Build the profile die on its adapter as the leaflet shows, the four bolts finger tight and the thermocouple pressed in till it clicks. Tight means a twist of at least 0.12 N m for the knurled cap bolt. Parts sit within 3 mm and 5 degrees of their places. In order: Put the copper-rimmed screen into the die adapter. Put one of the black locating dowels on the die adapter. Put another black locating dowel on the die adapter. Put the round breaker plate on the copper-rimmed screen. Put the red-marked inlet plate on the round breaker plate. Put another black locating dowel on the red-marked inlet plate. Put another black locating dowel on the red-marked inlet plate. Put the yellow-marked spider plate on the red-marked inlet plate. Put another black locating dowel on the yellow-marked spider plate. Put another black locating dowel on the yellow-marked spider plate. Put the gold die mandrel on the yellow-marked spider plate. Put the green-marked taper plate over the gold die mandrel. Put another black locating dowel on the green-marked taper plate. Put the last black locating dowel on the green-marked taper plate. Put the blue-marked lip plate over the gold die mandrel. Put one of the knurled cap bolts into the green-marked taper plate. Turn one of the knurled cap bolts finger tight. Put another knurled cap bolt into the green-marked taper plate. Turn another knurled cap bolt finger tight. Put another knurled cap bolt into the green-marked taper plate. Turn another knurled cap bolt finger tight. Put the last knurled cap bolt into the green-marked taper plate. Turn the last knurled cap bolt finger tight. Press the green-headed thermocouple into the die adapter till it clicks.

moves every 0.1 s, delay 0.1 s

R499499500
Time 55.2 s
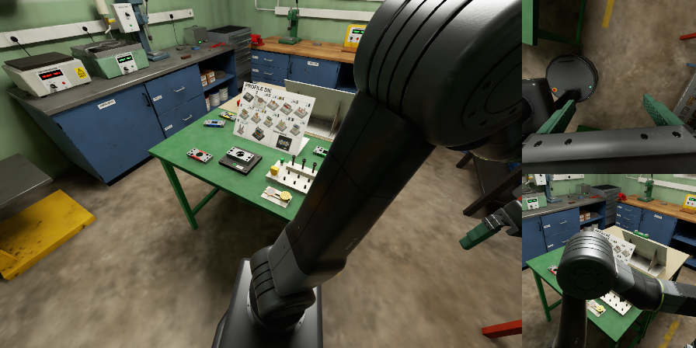C544 R621598297500600500598500481110e534508293

B501502499
B504509495
R498500501 B507518490
B511526486
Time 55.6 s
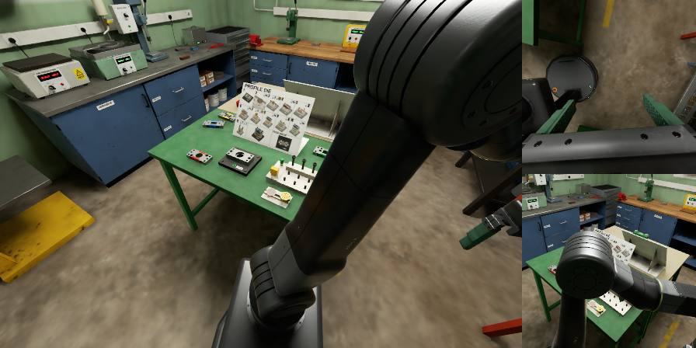C544 R620598297500600501598501481110e534508293

B515534482
B518541478
B520547474
B523552471
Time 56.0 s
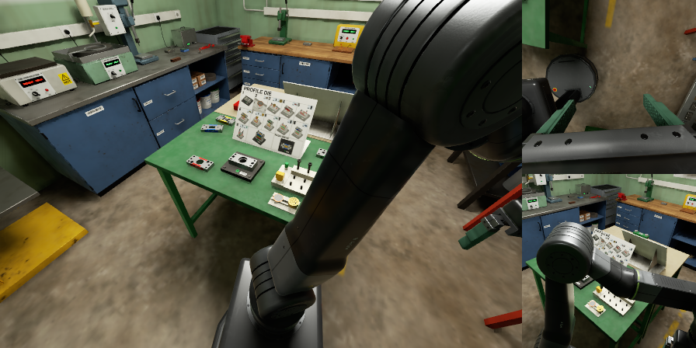C544 R620598297500600501598500481110e535508292

B525557469
B527560467
B528561466
B528562465
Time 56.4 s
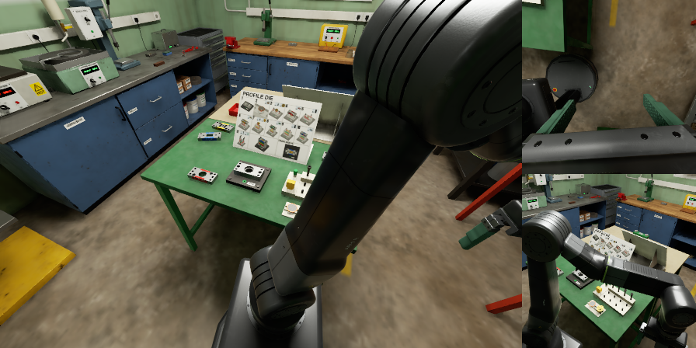C544 R621598297500600501598500481110e536508291

B527562465
B527560467
B526557469
B524553471
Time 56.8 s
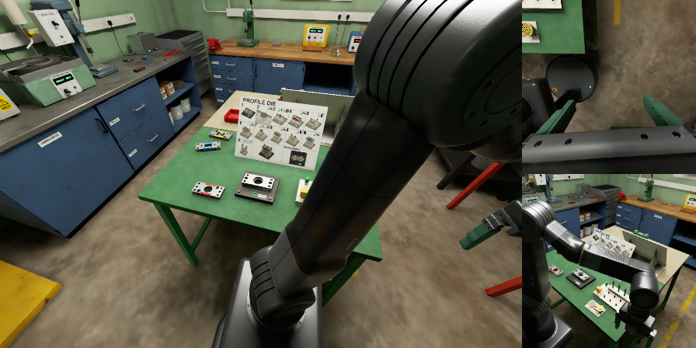C544 R621598297500600501598500481110e537508291

B521548473
B518542477
B515535481
B512527485
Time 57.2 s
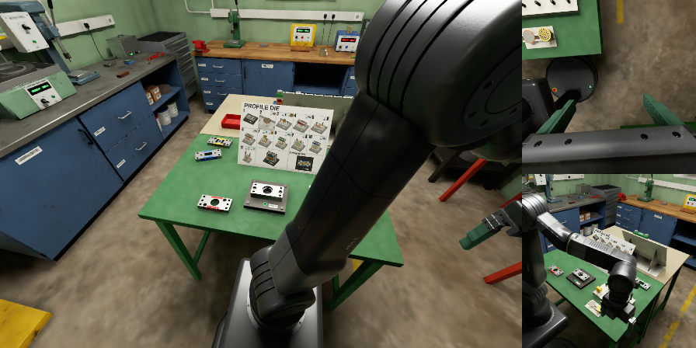C544 R621598296500600500598500481110e536508292

B508519489
B504510494
hold
hold
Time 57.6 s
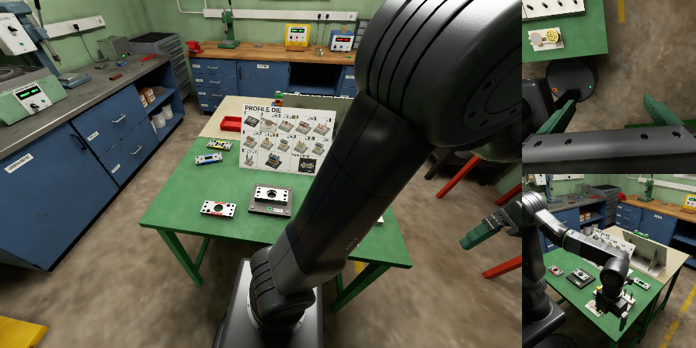C544 R621598296500600500598500481110e534508293

hold
hold
hold
R493504505500505500500
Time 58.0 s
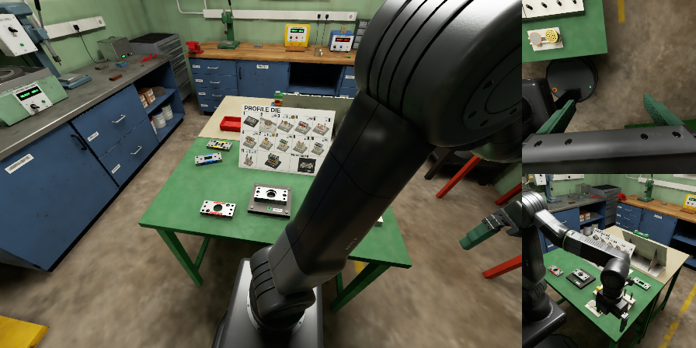C544 R621598297500600501598500481110e534508293

R486511511500511500500
R475519520500519500500
R467525528500526499500
R463529532500530499500
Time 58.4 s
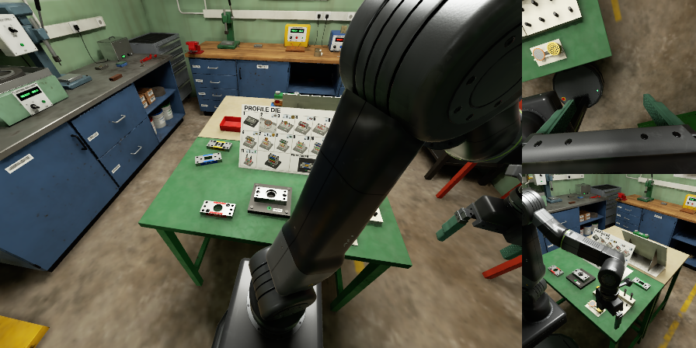C544 R613605303500600500592500460110e530507294

R462531532500531500500
R462532532500531500500
R461531532500531500500
R461531533501532500500
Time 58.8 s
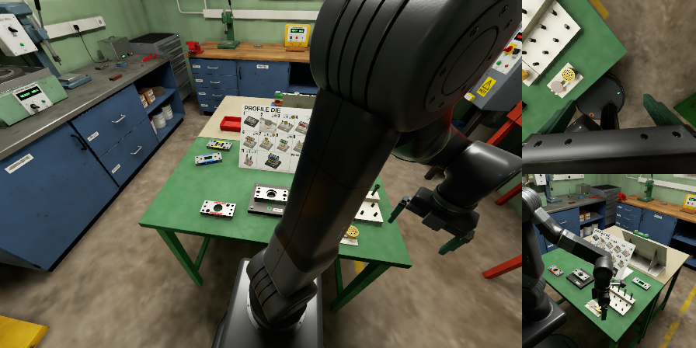C544 R597619317501600499564499423110e525506295

R462531533501532500500
R462531532501531500500
R462531532501531500500
R462530532501531500500
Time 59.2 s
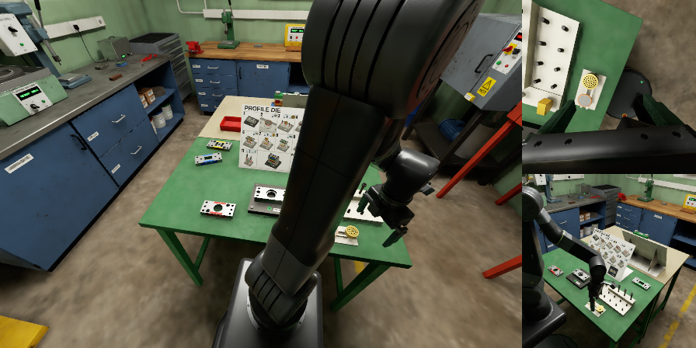C544 R580632331501600499521499402110e524507300

R465529529501528500500
R476525520501520501500
R488518511501511501500
R496509505
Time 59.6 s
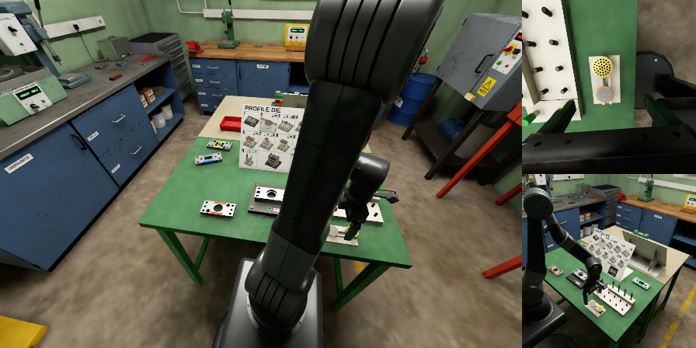C544 R568644342500600499485499401110e526509310

R498503501
hold
hold
R497508501500500500460
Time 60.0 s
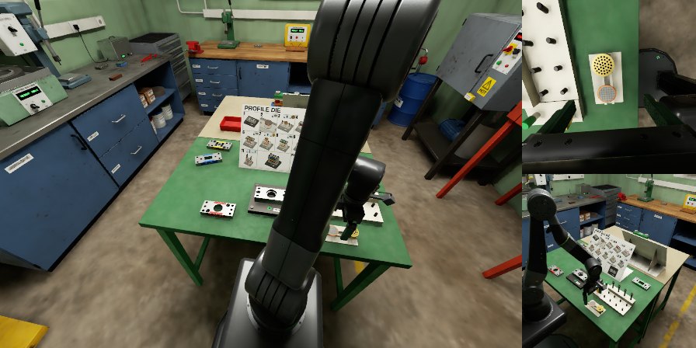C544 R567646342500600500483500401110e527510313

R495518503500500500460
R493529505500500500460
R492534505
R494528503
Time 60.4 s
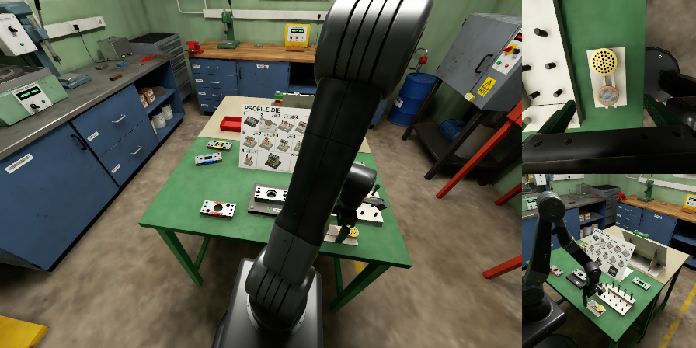C544 R565653344500600500483500401110e531513320

R497518501501500500467
R499508499
hold
hold
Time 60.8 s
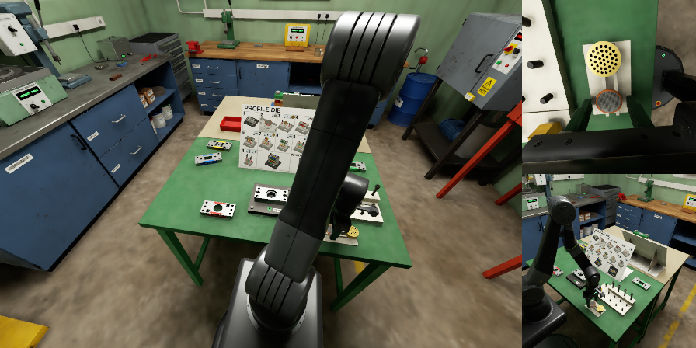C544 R564663344500600500483500401056e535517329

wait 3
R499499500500500500460
R499500500500500500460
R500500500500500500460
R500500499500500500460
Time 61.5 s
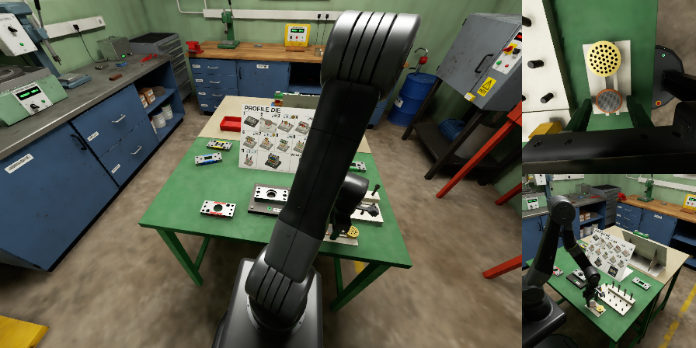C544 R564662344500600500483500401048e535517329

R499499499500500500490
R499499499500500500490
R499495500500500500490
R498487501
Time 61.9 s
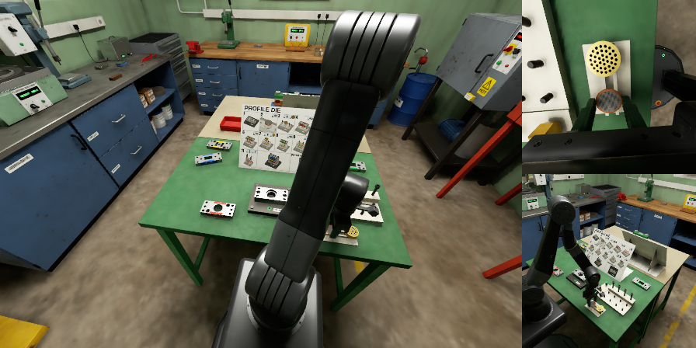C544 R564662344500600500483500401043e535517329

R488481508
R471481519
R458484527
R452488531500500500500
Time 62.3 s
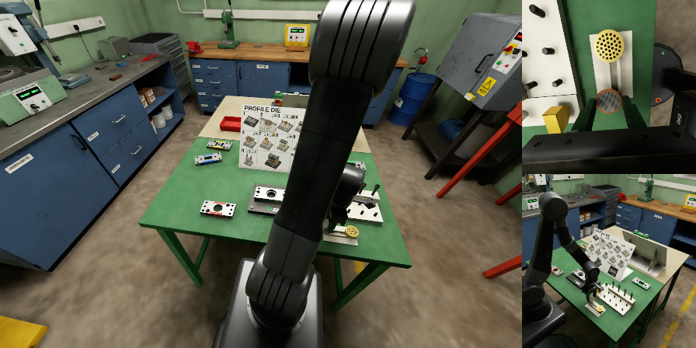C544 R560656347500600500483500401043e527513324

R451490532
R451491532
R450491532
R450491533
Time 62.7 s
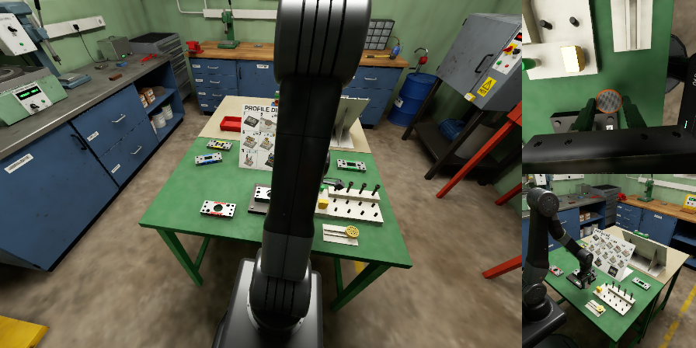C544 R537651362501600500483500401043e515511323

R451492532
R453492531
R461495525
R475503516
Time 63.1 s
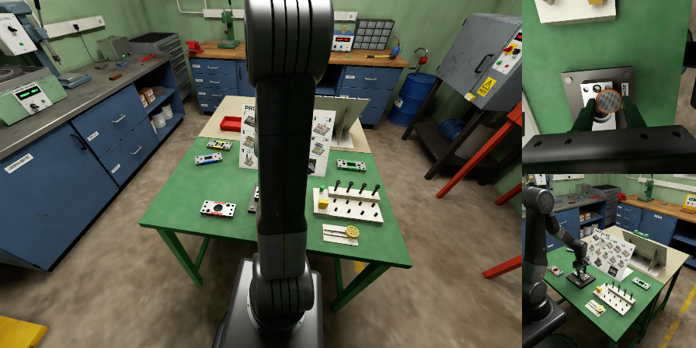C544 R518648375501600500483500401043e505512325

R488506508
hold
hold
hold
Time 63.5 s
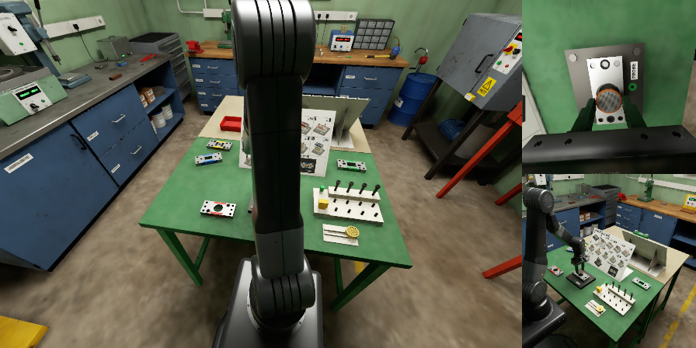C544 R509648381500600500483500401043e502514328

hold
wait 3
R501504499
R501508500500500499500
R501510500
